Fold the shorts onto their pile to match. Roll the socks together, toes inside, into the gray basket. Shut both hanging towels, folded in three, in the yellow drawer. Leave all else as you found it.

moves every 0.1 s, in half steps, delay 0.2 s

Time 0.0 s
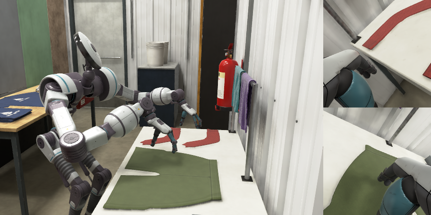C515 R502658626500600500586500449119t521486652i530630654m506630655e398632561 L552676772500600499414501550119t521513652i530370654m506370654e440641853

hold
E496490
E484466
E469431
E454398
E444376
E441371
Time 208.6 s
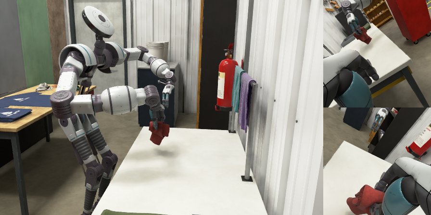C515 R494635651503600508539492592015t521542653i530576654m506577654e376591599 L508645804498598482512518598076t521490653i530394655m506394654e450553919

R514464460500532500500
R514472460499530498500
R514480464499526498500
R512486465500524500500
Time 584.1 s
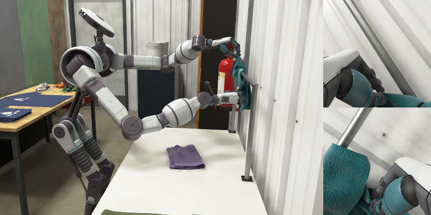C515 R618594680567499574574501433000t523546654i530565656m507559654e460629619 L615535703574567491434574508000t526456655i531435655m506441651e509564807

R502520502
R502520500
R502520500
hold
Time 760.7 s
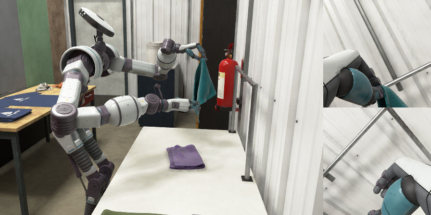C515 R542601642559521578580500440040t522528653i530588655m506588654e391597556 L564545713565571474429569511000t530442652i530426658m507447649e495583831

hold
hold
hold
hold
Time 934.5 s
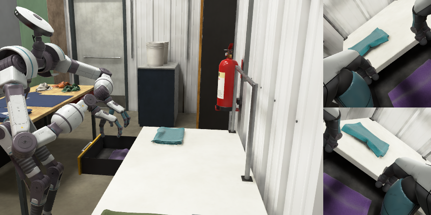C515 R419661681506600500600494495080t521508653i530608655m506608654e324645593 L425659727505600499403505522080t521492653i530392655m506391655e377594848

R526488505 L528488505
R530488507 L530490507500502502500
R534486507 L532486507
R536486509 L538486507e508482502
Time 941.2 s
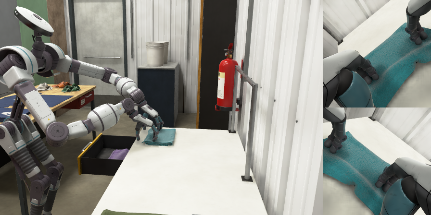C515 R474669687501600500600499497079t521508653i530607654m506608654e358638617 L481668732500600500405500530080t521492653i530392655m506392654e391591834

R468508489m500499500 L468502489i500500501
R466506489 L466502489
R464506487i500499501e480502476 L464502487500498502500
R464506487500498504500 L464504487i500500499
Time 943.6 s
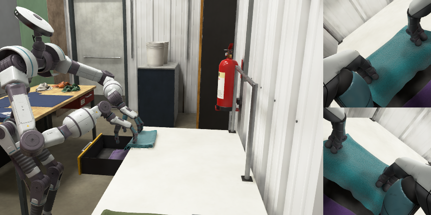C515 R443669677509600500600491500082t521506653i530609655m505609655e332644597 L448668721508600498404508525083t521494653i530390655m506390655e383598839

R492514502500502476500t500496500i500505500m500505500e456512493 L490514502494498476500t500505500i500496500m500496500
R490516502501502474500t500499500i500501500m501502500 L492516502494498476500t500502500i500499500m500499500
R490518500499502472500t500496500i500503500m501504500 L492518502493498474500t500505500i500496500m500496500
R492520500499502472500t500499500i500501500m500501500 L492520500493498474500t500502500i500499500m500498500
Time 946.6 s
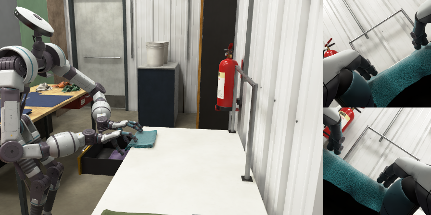C515 R447679678574567496567425497110t521493653i530624654m506623654e296661610 L452678720573567484435575514110t521507653i530377655m506377655e363625838

R530498495e524498502 L530498497
R532498495e528498501 L534500495
R532498495i500499500m500499500e528498501 L532498495
R526498497e522498502 L526498497t500496501i500503501m500501500
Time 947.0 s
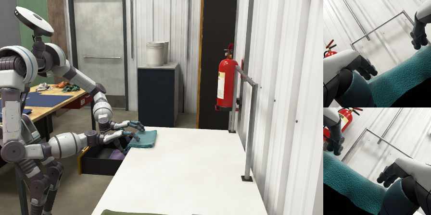C515 R451679677577564496564423497110t521493653i530624654m506623654e299662612 L456678719575565483437576514110t521507653i530377655m506377655e365625836

R520496498t500502500i500497500m500498500 L520496498t500499500i500501500
R510494500m500499500 L510494500m500500499
R502494500t500508501i500494501m500497500 L502494500t500493501i500504501m500502500
R498492500t500502500i500497500m500497500 L498492500t500500499i500501500
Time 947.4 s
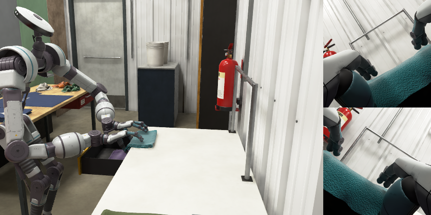C515 R457678676577564496564423497108t521494653i530622654m506622654e303661612 L462677718574565483437576514107t521505654i530378655m506377655e368624834

R498494500t500504500i500496500m500495500 L498494500t500498499i500503499m500505500
R498496500t500503500i500497500m500495500 L498494502t500498499m500505500
R498496500t500505500i500496500m500498500 L498496502t500495500i500503500m500505500
R496494500t501516501i500489501m500495500 L498496502t500494500i500506500m500505500
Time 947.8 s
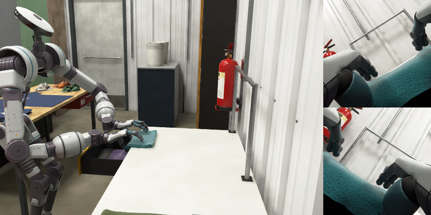C515 R457677677577564497564423497099t521499653i530617655m506619654e304661612 L462676718574565483437576514102t521503653i530381655m506380654e368624835

R496494500t500501500i500498500m500497500 L498496500t500494500i500506500m500505500
R496496498t500500499i500498500m500495500 L498494500t500495500i500505500m500505500
R498496500t500498499i500500499m500499500 L496494500t500495500i500506500m500505500
R498494500t500513500i500491500m500496500 L496494502t500495500m500505500
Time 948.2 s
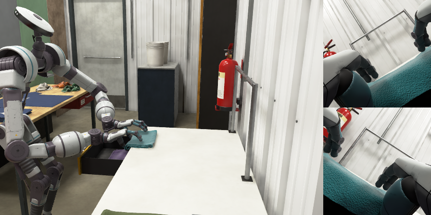C515 R456676676577564496564423497081t522509654i530608655m506613654e303661611 L462675718574565483437576514089t521496653i530387654m506387654e367624835

R498494500t500501500i500499500 Lt500493500i500504500m500502500
Rt500501500i500499500m500495500 L500498500t501486500i500508500m500504500
Rt500497500 Lt500499500i500501500m500501500
Lt500504500m500501500
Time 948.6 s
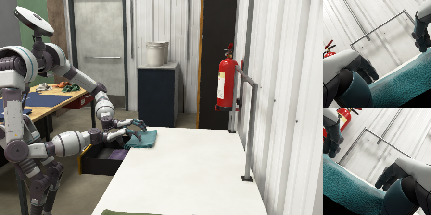C515 R456675676577564496564423497074t522513654i530605655m506609654e303661611 L461674719574565483437576514077t521490653i530393654m506392654e367623836

hold
hold
R498498500t500501500i500498500m500498500 L498496500t500499500i500502500m500502500
R498496500t500502500m500499500 Lt500495500i500503500m500501500
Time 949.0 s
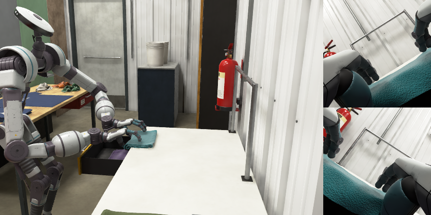C515 R456675676577564496564423497076t521510654i530606655m506606654e303661611 L461674718574565483437576514074t521489653i530394654m506394654e367623836

R498494500t501513500i500491500m500496500 L496494502t501485500i500509500m500504500
R498494500t500501500i500498500m500497500 L498496502t500498500i500502500m500503500
R496494502t500502500i500496500m500495500 L498494502t500499500i500503500m500505500
R496496502t499502499i500497500m500495500 L498496500t499500500i500503500m500505500
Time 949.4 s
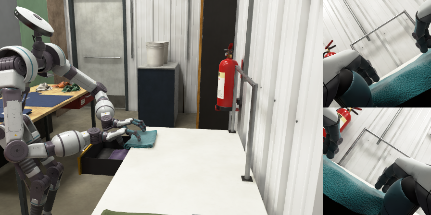C515 R456674676577564496564423497065t522516654i530600655m506604654e303661610 L461673719574565483437576514061t522481653i530400655m506397654e367623836

R498494500t500503500i500495500m500495500 L496494500t500497500i500505500m500505500
R498494500t500504500i500495500m500495500 L496494500t500496500i500505500m500505500
R498494500t500504500i500496500m500495500 L498494500t500496500i500504500m500505500
R496496500t500504500i500496500m500495500 L498496500m500501500
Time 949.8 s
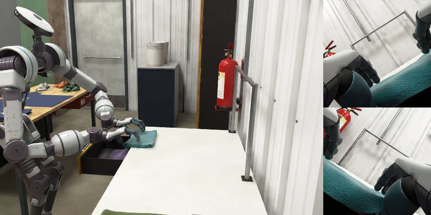C515 R455673676577564496564423497059t522518653i529596655m506598655e303660610 L460672719574565483437576514057t522481653i530404655m506402654e367623837

R496496500t500504500i500496500m500495500 L498496502t501487498i500509499m500504499
R496496500t500504500i500495500m500495500 L496494502t500499500i500502500m500503500
R496494500t500504500m500495500 L496494502t500498500i500504500m500505500e504492504
R496494500t500505500i500496500m500495500 L496494502t499499501i500503501m500504501
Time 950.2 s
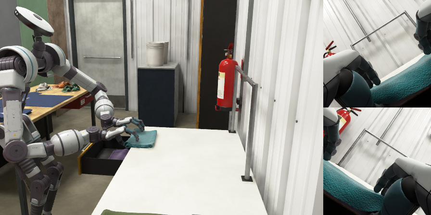C515 R454672676577564496564423497048t522522653i529591655m506591654e302660610 L460671719574565483437576514042t522472652i530411654m506407654e367622837

R496494500t500505500i500496500m500496500 L496496502i500504500m500504500
R496496500t500505500i500495500m500496500 L496498500t500496500i500505500m500505500
R496496500t499505500i500496500m500496500 L496498500t500495500i500504500m500505500
R496498500t499505500i500496500m500496500 L496498500i500505500m500505500
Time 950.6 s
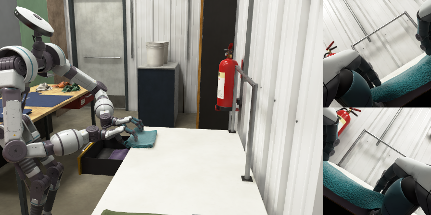C515 R453671676576564496564423497037t522528654i529585655m506585654e302660609 L459670719574565483437576514037t521471653i530414655m506412655e367621838

R496502500t500505500i500496500m500496500 L494502502t500496500i500504500m500505500
R496504500t500505500i500495500m500496500 Lt500496500i500504500m500505500
R496506500t500505500m500496500 L496504502t500496500i500504500m500505500
R496506500t500505500i501496500m500495500e500500496 L496506500t500496500i500505500m500505500
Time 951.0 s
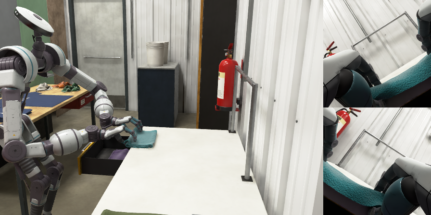C515 R453671676577564496564423497026t521534654i529580655m506580655e301660609 L458670719574565483437576514026t522467653i530420655m506419655e367621838

R496506502t500506500i501496500e500500496 L496508500t499495500m500505500
R496506500t500508498i500495499m500498499 L496506500t499495500i500505500m500505500
R496504500t502521493i499486495m500493497 L496504500t500495500i500504500m500505500
R496506500t503530488i499479492m500489495 L496504502t500495500
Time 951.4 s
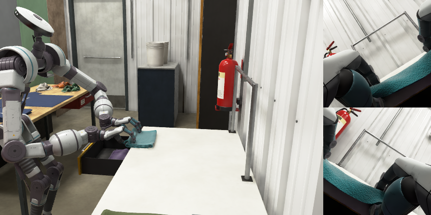C515 R452672677577564496564423497015t522540654i530575655m506575655e301660608 L457671719574565483437576514016t521461653i530425655m506425655e366622838

Lt501489497i500509497m500505498
R498506500 Lt502479493i500516494m500509496
Rt503523491i500482493 L500502500t502480493
Rt503521492i500483494m501491497 Lt501486495i499512496m500507497
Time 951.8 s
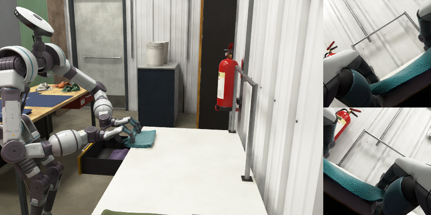C515 R451672677577564496564423497005t522548651i530572654m506574654e300660608 L457671720575564483437576514007t521456653i530428655m506428655e366622838

Rt502520492i499484494 Lt501489497i499510497m500505498
Rt503525489i499480492m500489496 Lt502484494i499514495m500507497
Rt503527488i499479491m500488495 L500504500t503473489i499521491m501511495
Lt504470487i499523490m501512494
Ri498479491
hold
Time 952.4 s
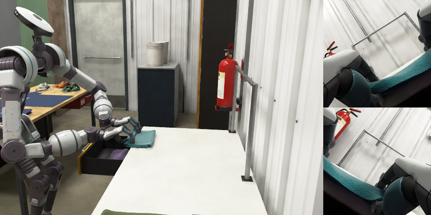C515 R451672676577564496564423497005t522548651i531572654m506573654e300660609 L456671720575564483437577514004t521453652i529429655m506429654e366622838

L500504502500500500500
hold
Lm501512495
R500504500
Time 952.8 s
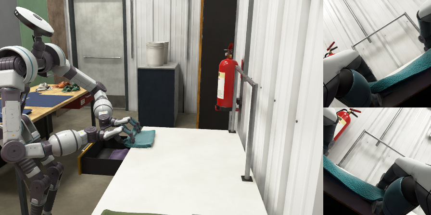C515 R451672677577564497564423497005t521548651i529572654m506573654e300660609 L456671719575564483438577514003t520453652i526429654m506429654e366622838

R498500500 L500500502502500502500
R496494500 L496492502i503523491
R494488500500500504500 L494486502500500504500
R494484500 L494482502500500504500
R494478500500500504500 L494478500502500504500t505470487i503523490
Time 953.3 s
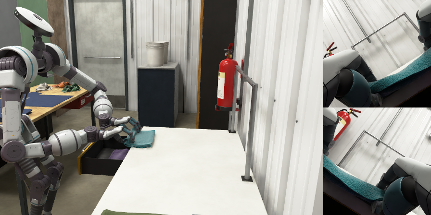C515 R451671677577564497564423497004t521548651i529572654m506573654e300660608 L456670719575564483437576514003t520453652i526429654m506430654e366622839

R492480500500500506500i500478491 L494478500502500504500e508482508
R492476500500500506500 L494478502502500504500
R492476502500500506500t504527488 L492476502500500506500i500523490
R490476502 L490478504500500506500
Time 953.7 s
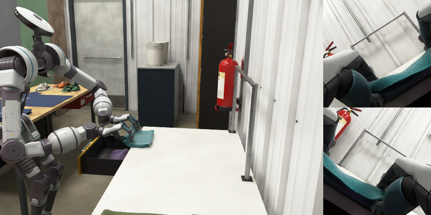C515 R449667677574567497567426497004t521548651i528572654m506573654e301659606 L455666720573567483435574515003t521453652i529430655m506430654e366620841

R490474502500500506500t504528488 L488474502502500506500
R488476500500502508500e512488482 L488476502502500506500
R488472500500500508500 L488472502502500506500
R484474502500500508500 L486472504502500508500
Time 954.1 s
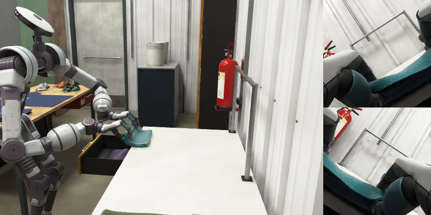C515 R447662677572570497570428497004t521548651i528572654m506573654e302657604 L452661720570570484432571516003t520453652i527430654m506430654e366617843

R480470502500500508500 L480470504502500510500
R478468502500500510500 L478468504502500510500e506478512
R476468502500500510500 L478468504502498510500m500512495e508476512
R478470502502500510500 L480470504504500510500
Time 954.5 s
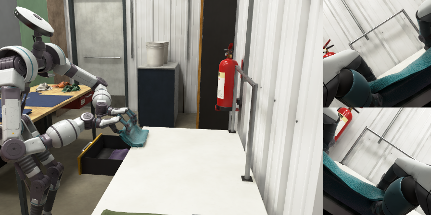C515 R443657677568574497573432497004t521548651i528572654m506572654e304655600 L449656721565574485428567516002t520453652i526430654m506430654e367613845

R480472502502500510500 L480474504504500510500
R484478502500500510500 L484480504502500510500t505469487
R488484500500500510500m501489495 L488484502502500508500
R494492500500500510500 L494492502502500508500i502523490
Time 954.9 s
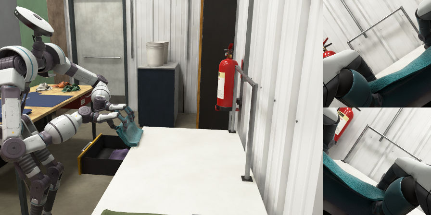C515 R439651678562578497578438496004t521547652i528571654m506572654e306653598 L444650721560579486423562518002t520453652i526430654m505431654e368609847

R500500498500502508500 L498500500502500508500
R502508498500502508500 L502508502502498508500
R504512498500500506500 L504512502502498506500
R504514498500500506500 L506516502502500504500
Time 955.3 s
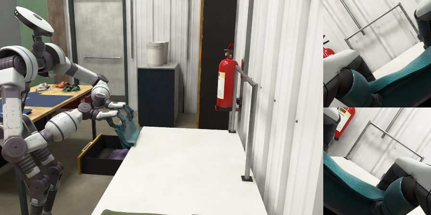C515 R437650678558582497582442496004t521547652i528571654m506572654e309652597 L443649721556582487420557518002t519453652i524430654m505431654e369607848

R504518498 L504518500500500504500
R506522498e504498498 L506522500500500504500
R508524496500500502500e502498496 L508524500
R510526496500500502500e502500500 L510528500e504504494
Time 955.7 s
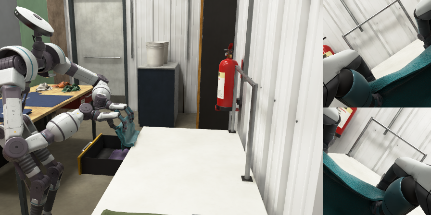C515 R438653678555584497584445496004t521547652i528571654m506572654e310652597 L443652721553584488418554518002t519454652i524430654m505431654e369608847

R512530496500500502500 L512530500
R514534496 L514532500502500502500
R516534496 L516534500
R516534496 L516534500
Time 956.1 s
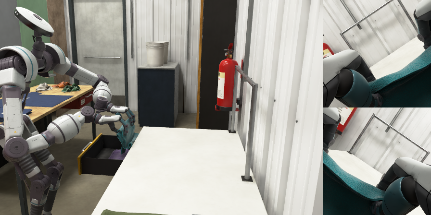C515 R440659678554584498584446496004t521547652i528571654m506572654e310652597 L445658721552584488418554519002t520454652i525430654m505431654e370609846

R514532496 L514532500
R510522496 L510522500
hold
hold
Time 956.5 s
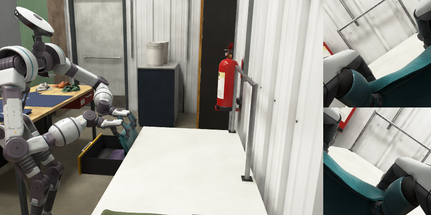C515 R443665678554584498584446496004t521547652i528571654m506572654e309653599 L448664721551585488417553519002t520454652i525430654m505431654e370611844

hold
hold
hold
hold
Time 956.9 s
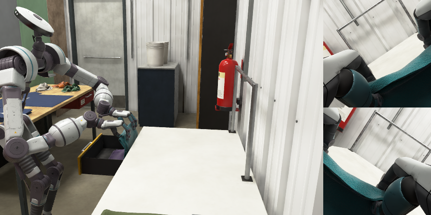C515 R443666678554584498584446496004t521547652i528571654m506572654e309654599 L448664721551585488417553519002t520454652i525430654m505431654e369612844

hold
hold
hold
hold
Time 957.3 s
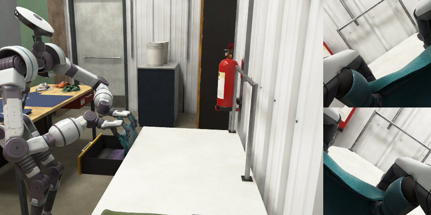C515 R443666678554584498584446496004t521547652i528571654m506572654e309654599 L448664721551585488417553519002t520454652i525430654m505431654e369612844

hold
hold
hold
hold
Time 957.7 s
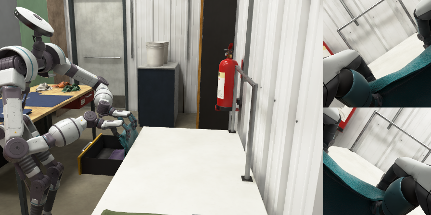C515 R443666678554584498584446496004t521547652i528571654m506572654e309654599 L448664721551585488417553519002t520454652i525430654m505431654e369612844

hold
hold
hold
hold
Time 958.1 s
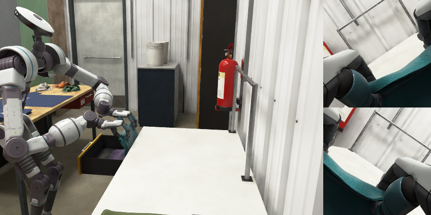C515 R443666678554584498584446496004t521547652i528571654m506572654e309654599 L448664721551585488417553519002t520454652i525430654m505431654e369612844

hold
hold
hold
hold
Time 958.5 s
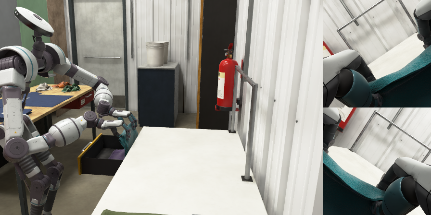C515 R443666678554584498584446496004t521547652i528571654m506572654e309654599 L448664721551585488417553519002t520454652i525430654m505431654e369612844

hold
hold
hold
hold
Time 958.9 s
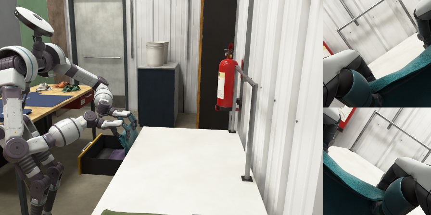C515 R443666678554584498584446496004t521547652i528571654m506572654e309654599 L448664721551585488417553519002t520454652i525430654m505431654e369612844

hold
hold
hold
hold
